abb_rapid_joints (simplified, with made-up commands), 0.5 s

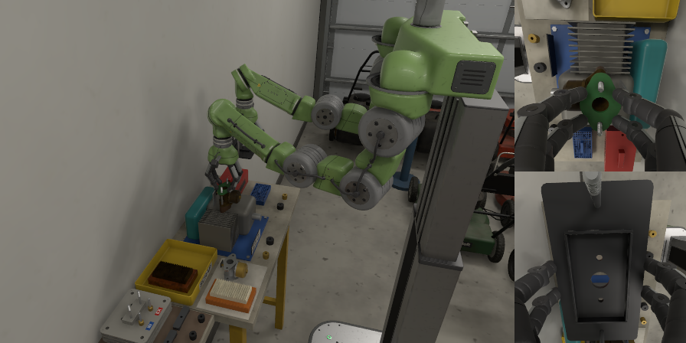R joints 4 1 83 28 120 147 -64, 552 -230 1096, 0 0 -100, -100 -1 0, 96, tips 18 -56 147, 18 56 147, -18 56 147, -18 -56 147. L joints -22 12 63 36 124 142 -34, 551 6 1061, 1 0 -100, 100 -1 1, 28, tips 19 21 147, 18 -23 147, -18 -22 147, -18 23 147. Torso joints 828. Base. Camera 156 1040 1771, 23 -83 -51, -96 -27 0
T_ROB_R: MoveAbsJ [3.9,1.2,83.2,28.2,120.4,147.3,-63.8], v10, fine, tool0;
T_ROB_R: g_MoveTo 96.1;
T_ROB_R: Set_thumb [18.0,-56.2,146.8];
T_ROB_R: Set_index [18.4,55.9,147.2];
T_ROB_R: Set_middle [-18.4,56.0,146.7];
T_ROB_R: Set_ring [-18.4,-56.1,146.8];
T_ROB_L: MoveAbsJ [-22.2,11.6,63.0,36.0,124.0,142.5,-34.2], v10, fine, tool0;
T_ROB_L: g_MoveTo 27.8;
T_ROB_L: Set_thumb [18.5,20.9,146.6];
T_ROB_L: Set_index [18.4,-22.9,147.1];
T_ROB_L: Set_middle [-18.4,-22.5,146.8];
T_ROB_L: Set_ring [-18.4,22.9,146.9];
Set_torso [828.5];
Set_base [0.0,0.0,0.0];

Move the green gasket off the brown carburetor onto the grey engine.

T_ROB_R: MoveAbsJ [3.9,1.2,83.2,28.1,120.4,147.3,-63.8], v10, fine, tool0;
T_ROB_R: g_MoveTo 81.3;
T_ROB_R: Set_thumb [18.0,-38.4,146.8];
T_ROB_R: Set_index [18.4,28.9,146.9];
T_ROB_R: Set_middle [-18.4,27.3,145.7];
T_ROB_R: Set_ring [-18.4,-28.1,145.9];
T_ROB_L: MoveAbsJ [-22.1,12.3,66.5,33.3,121.4,145.8,-36.9], v30, fine, tool0;
T_ROB_L: g_MoveTo 12.0;
T_ROB_L: Set_thumb [18.7,10.9,143.1];
T_ROB_L: Set_index [18.4,-6.4,141.8];
T_ROB_L: Set_middle [-18.4,-6.9,141.3];
T_ROB_L: Set_ring [-18.4,6.3,141.6];
Set_base [0.1,-0.2,0.0];
